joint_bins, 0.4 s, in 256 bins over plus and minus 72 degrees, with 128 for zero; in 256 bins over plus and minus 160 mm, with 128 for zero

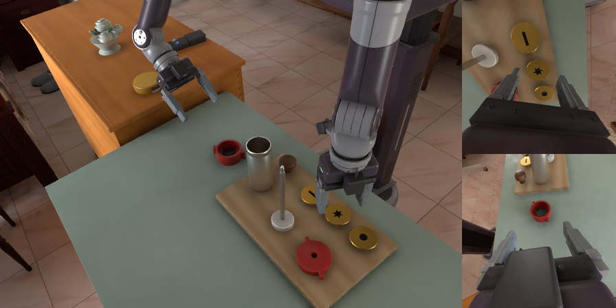R joints 0 80 10 59 -123 -63 35, 506 -22 890, -19 74 -64, 97 24 -1, 94. L joints 32 59 17 93 1 9 37, 386 388 850, 1 0 -100, -94 35 -1, 73. Torso joints 829. Base. Camera 739 698 1452, -27 -65 -71, -87 48 -11

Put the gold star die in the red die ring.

128 128 128 128 128 128 128 255 128 138 128 120 128 127 128 197 128 128 128 128
